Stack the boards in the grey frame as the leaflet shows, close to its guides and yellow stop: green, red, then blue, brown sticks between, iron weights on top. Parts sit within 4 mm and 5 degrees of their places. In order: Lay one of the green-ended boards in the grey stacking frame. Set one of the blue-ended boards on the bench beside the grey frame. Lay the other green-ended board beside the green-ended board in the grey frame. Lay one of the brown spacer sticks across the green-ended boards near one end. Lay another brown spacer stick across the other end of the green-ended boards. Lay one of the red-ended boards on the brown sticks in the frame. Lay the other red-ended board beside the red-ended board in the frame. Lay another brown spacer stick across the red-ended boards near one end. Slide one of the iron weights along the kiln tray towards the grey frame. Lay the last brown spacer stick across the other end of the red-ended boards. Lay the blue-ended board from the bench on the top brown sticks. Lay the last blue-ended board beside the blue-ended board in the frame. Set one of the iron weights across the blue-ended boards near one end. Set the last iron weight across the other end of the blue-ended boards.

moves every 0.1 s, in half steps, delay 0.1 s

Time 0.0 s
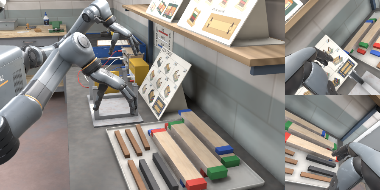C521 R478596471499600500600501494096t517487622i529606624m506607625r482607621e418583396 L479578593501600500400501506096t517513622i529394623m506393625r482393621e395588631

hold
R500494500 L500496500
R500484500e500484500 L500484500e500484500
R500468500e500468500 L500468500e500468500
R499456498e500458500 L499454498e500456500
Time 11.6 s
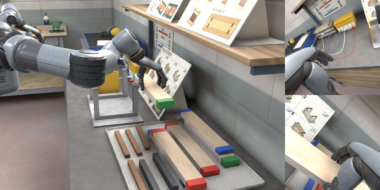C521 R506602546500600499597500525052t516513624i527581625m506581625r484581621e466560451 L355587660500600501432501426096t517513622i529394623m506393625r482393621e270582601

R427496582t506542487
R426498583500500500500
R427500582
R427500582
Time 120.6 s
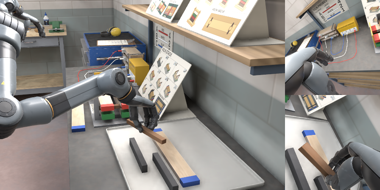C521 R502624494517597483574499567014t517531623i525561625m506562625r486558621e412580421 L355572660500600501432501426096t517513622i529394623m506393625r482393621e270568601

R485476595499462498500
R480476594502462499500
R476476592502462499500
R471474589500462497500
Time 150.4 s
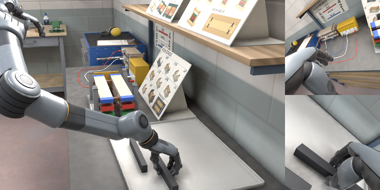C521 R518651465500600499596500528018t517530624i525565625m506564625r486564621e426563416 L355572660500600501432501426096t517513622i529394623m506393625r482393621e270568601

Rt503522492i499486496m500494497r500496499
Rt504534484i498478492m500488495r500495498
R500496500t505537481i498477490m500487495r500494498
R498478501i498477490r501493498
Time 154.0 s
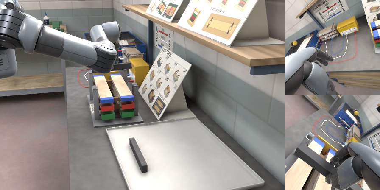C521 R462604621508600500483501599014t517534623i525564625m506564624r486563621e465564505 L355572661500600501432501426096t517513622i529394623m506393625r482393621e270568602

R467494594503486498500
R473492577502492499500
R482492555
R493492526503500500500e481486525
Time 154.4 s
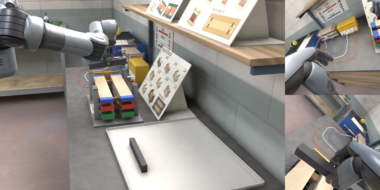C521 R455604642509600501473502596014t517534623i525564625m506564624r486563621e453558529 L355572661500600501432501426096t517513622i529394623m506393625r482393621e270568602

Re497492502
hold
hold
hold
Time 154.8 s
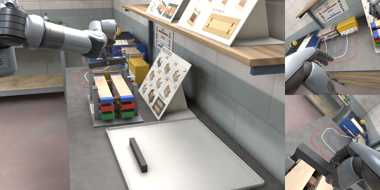C521 R455604643509600502473501596014t517534623i525564625m506564624r486563621e452558530 L355572660500600501432501426096t517513622i529394623m506393625r482393621e270568601

hold
R497490500
hold
hold
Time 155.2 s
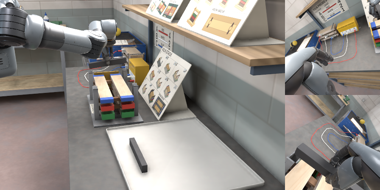C521 R455604643509600502474501596014t517534623i525564625m506564624r486563621e453557530 L355572661500600501432501426096t517513622i529394623m506393625r482393621e270568601

hold
hold
hold
R499496498501500502500
R500504497
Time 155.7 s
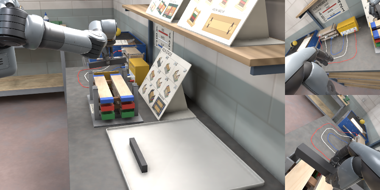C521 R455604643509600502474500596014t517534623i525564625m506564624r486563621e453557530 L355572661500600501432501426096t517513622i529394623m506393625r482393621e270568601

R500512497501500502500
R500516497501500502500
R499518498
R498522497
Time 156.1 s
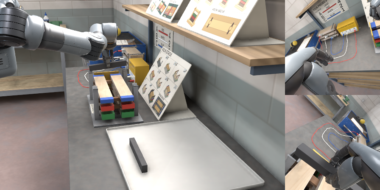C521 R456608643507600502474500596014t517534623i525564625m506564624r486563621e452559530 L355572661500600501432501426096t517513622i529394623m506393625r482393621e270568601

R492522496
R489518496
R493514498500500503500
R500514497499500506500i498476490m500487494r500496499
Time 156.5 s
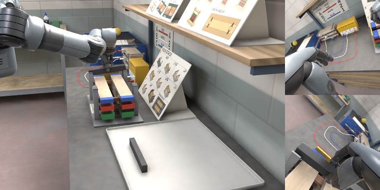C521 R455615643507600502474500597014t517534623i525564625m506564624r486563621e450562530 L355572661500600501432501426096t517513622i529394623m506393625r482393621e270568601

R502514499497500510500
R503514500497500512500
R503510500
R502508499
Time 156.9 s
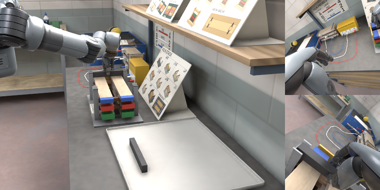C521 R455619643499600500474500597014t517534623i525564625m506564624r486564621e448562532 L355572661500600501432501426096t517513622i529394623m506393625r482393621e270568601

hold
R498494497
hold
hold
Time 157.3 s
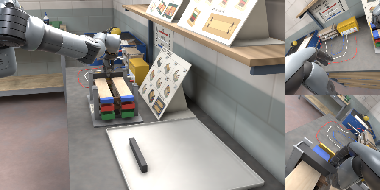C521 R455621643500600501474499596014t517533623i525564625m506564624r486563621e447563533 L355572661500600501432501426096t517513622i529394623m506393625r482393621e270568601

hold
hold
R500494497
R499494496
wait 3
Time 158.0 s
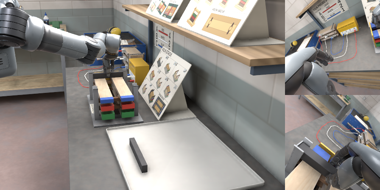C521 R455621642500600501474499596014t517534623i525564625m506564624r486563621e447563532 L355572661500600501432501426096t517513622i529394623m506393625r482393621e270568601

R499498498t502519493i499487496m500493498r500498500
Rt500499500i500499500m500499500r500499500
R499496498i500501500m500501500r500501500
R499496498t500499500i500502500m500502500r500502500
R500496497t500499500i500502500m500502500r500503500
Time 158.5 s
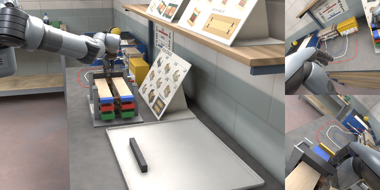C521 R455620643500600501474499596018t517530624i525565625m506565625r486565621e447563532 L355572661500600501432501426096t517513622i529394623m506393625r482393621e270568601

R500494497t500499500i500503500m500503500r500503500
R500482497t500491500i501506500m500507500r499506500
R500464497t500492500r500504500
R503444490t500494500i500503500m500503500
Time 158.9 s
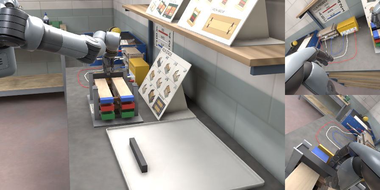C521 R455616642500600501474499596030t517525624i526571625m506571625r485570621e449562531 L355572660500600501432501426096t517513622i529394623m506393625r482393621e270568601

R507432479i500500499m500499500e534480476
R516442452498506501500i500499500e549488446
R525460425498512501500m500499500
R530482405500520500500
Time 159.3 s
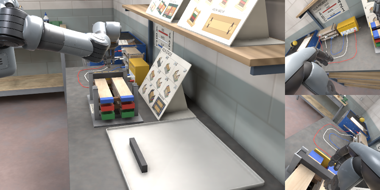C521 R458604632500600500478500598032t516523624i526571625m506570625r485570621e459560520 L355572661500600501432501426096t517513622i529394623m506393625r482393621e270568601

R532498399501526502500
R533508396500532503500
R532514399497534502500
R532518399497534500500
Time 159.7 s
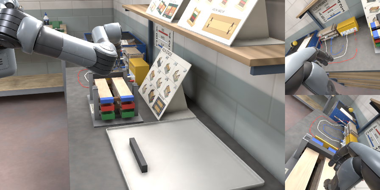C521 R464604613500600501498499600032t516523624i526571625m506570625r485570621e466564502 L355572660500600501432501427096t517513622i529394623m506393625r482393621e270568601

R532520399498534501500
R534524397498536501500
R534526397498534501500
R532528399498534501500
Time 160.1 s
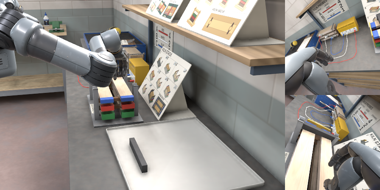C521 R471608590500600501525499597032t516523624i526571625m506570625r485570621e467567479 L355572660500600501432501426096t517513622i529394623m506393625r482393621e270568601

R533528403497534500500
R535530402497536500500e482484415
R535532402498536501500e479478418
R533532403500534500500
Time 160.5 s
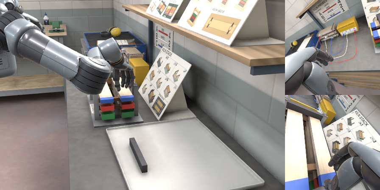C521 R480615565500600500552500585032t516523624i526571625m506570625r485570621e462564453 L355572660500600501432501426096t517513622i529394623m506393625r482393621e270568601

R533534403499534498500
R533534403497534500500
R530534405498534501500
R529536404498534501500
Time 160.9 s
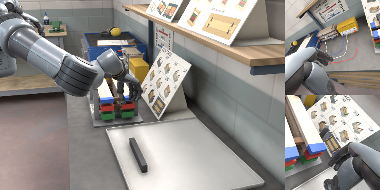C521 R487622544500600500573500569032t516523624i526571625m506570625r485570621e455559438 L355572660500600501432501426096t517513622i529394623m506393625r482393621e270568601

R528538399497534500500
R525536399499534498500e466474453
R522536402499536498500e466476456
R519536401498536501500e463486463
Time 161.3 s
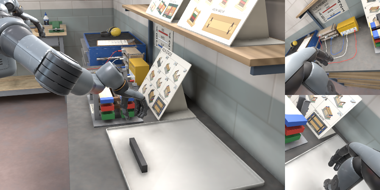C521 R492630522500600500588500547032t516523624i526571625m506570625r485570621e447554427 L355572660500600501432501426096t517513622i529394623m506393625r482393621e270568601

R516536401498534501500e458492462
R513536403499526498500e455492462
R510534406499520498500e459488466
R507526424499512498500
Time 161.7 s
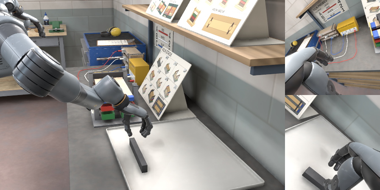C521 R495638500500600499596500527032t516523624i526571625m506570625r485570621e437551419 L355572660500600501432501426096t517513622i529394623m506393625r482393621e270568601

R504518446500506500500
R501510472
R501502492
R500500500497500500500
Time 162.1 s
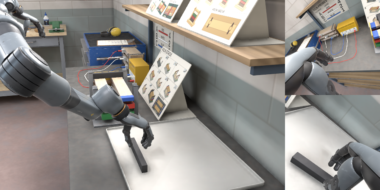C521 R496640492500600500597500525032t516523624i526571625m506570625r485570621e433550416 L355572660500600501432501426096t517513622i529394623m506393625r482393621e270568601

hold
hold
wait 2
R501500502
R502502503
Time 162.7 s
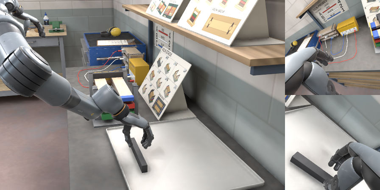C521 R496640493500600499597500525032t516523624i526571625m506570625r485570621e434550416 L355572660500600501432501426096t517513622i529394623m506393625r482393621e270568601

R501502502
hold
hold
R500510500t500503500i500498500m500499500r500499500
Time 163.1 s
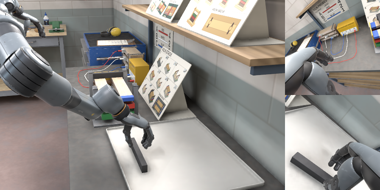C521 R496641493500600499597500525032t516523624i526571625m506570625r485570621e434550417 L355572660500600501432501426096t517513622i529394623m506393625r482393621e270568601

R500524500t501507499i500495499m500498499
R500534500503500500500t500502500i500498500m500499500
R500538500t500499500
R498530501i500502500
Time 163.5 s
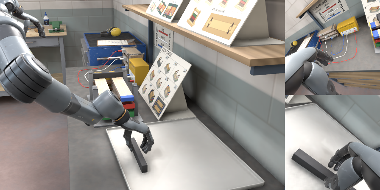C521 R496646493500600500597500525025t517527623i525568625m506569624r485569621e433555417 L355572660500600501432501426096t517513622i529394623m506393625r482393621e270568601

R498522501
R500512500
hold
hold
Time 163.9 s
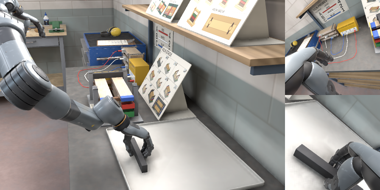C521 R496651493500600500597500525029t517524623i526569624m506569625r485569621e432559418 L355572660500600501432501426096t517513622i529394623m506393625r482393621e270568601

R499500498t500503500i500498500m500497500r500497500
R499502498t500505500i500496500m500495500r500495500
Rm500495500r500495500
Rt500504500i500496500m500495500r500495500
Rt500504500i500496500m500499500r500494500
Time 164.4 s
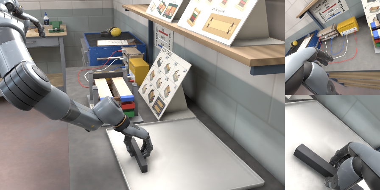C521 R496651493500600500597500525020t517529623i525566625m506565625r486565621e432559418 L355572660500600501432501426096t517513622i529394623m506393625r482393621e270568601

Ri500496500r500500499
Rt500499500i500499500m500499499r500499499
Rt502514496i499493498m500494498r500496499
Rt503528489i499485494m500490496r500496499
R500496500t505538482i498478491m500487495r500494498
R498480501t505536482r501493498
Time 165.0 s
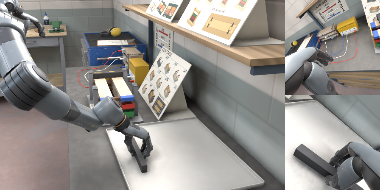C521 R496651493500600500597500525015t517532623i525563624m506564625r486564621e432559418 L355572660500600501432501426096t517513622i529394623m506393625r482393621e270568601

R499458506499498498500t505536482i498478491m500487495e512464496
R501432527500494497500r500494498e526448500
R500414546499490498500
R497420558499478498500m500487494r501493498
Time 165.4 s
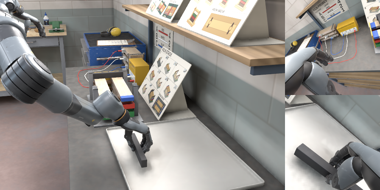C521 R496644495500600499596500527014t517533623i525563624m506563625r486563621e435553418 L355572660500600501432501427096t517513622i529394623m506393625r482393621e270568601

R495438562499468498500
R495448562499464498500
R494454561500464497500
R491458560500464497500
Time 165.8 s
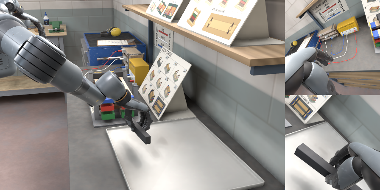C521 R495629510502600498587499550014t517533623i525563624m506563625r486562621e444541422 L355572660500600501432501426096t517513622i529394623m506393625r482393621e270568601

R486460559499464498500
R482460562499464498500
R480462562500464497500
R476462560500464497500
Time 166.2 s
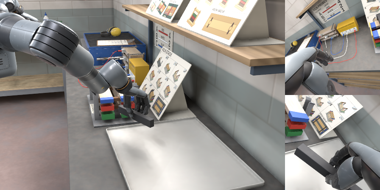C521 R492622523503600498570499572014t517533623i525563624m506563625r486562621e451534429 L355572660500600501432501426096t517513622i529394623m506393625r482393621e270568601

R473462557500464497500
R470462556500464497500
R467462556499464498500
R467462556499464498500
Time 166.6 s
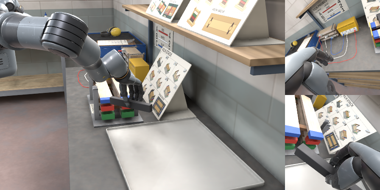C521 R487615536505600499547498588014t517533623i525563624m506563625r486562621e456532434 L355572660500600501432501426096t517513622i529394623m506393625r482393621e270568601

R467462556500464497500
R469464557500464497500
R470466556499466498500
R473468559499464498500
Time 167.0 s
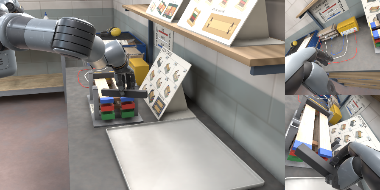C521 R480609548507600500521499598014t517533623i525563624m506563625r486562621e460538440 L355572660500600501432501426096t517513622i529394623m506393625r482393621e270568601

R475472562500464497500
R475476565502464499500
R478478566499464498500
R477480571500466497500
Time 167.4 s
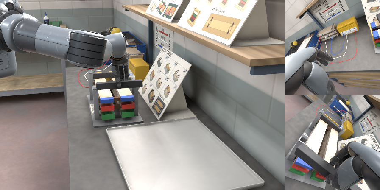C521 R475605562507600501494499600014t517533623i525563624m506563625r486562621e466547451 L355572660500600501432501426096t517513622i529394623m506393625r482393621e270568601

R478486573500468497500
R481492563502478499500
R484492551502490499500
R490492526
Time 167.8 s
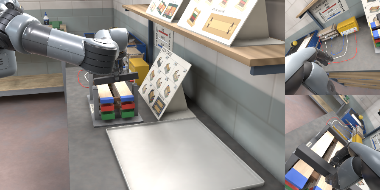C521 R471604576508600502474500597014t517533623i525563624m506563625r486562621e469553463 L355572661500600501432501426096t517513622i529394623m506393625r482393621e270568601

R495492504
hold
Rr501493497
hold
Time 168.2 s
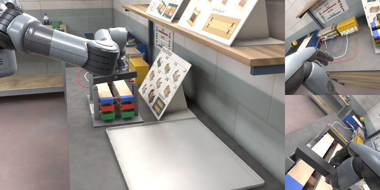C521 R470604580509600502473500596014t517533623i525563624m506563625r486562621e470555467 L355572661500600501432501426096t517513622i529394623m506393625r482393621e270568601

hold
hold
hold
R499490498
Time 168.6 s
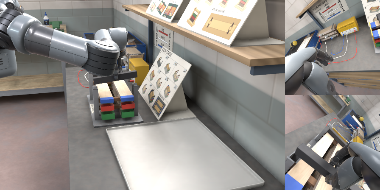C521 R470604580509600503473500596014t517533623i525563624m506563625r486562621e470555466 L355572661500600501432501426096t517513622i529394623m506393625r482393621e270568601

hold
hold
hold
R497500500500498503500
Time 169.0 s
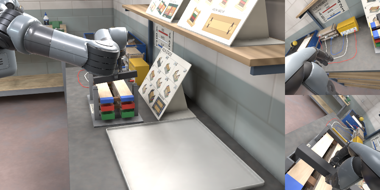C521 R471603580509600503473500596014t517533623i525563624m506563625r486562621e470555466 L355572661500600501432501426096t517513622i529394623m506393625r482393621e270568601

R497506500
R499512498498498504500
R500514500498496504500
R498518501
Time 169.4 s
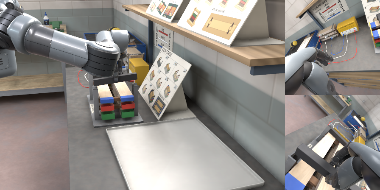C521 R470607580506600502472500596014t517533623i525563624m506563625r486561621e470556467 L355572661500600501432501426096t517513622i529394623m506393625r482393621e270568601

R497522500
R493522498
R490520497
R493516498500500500500
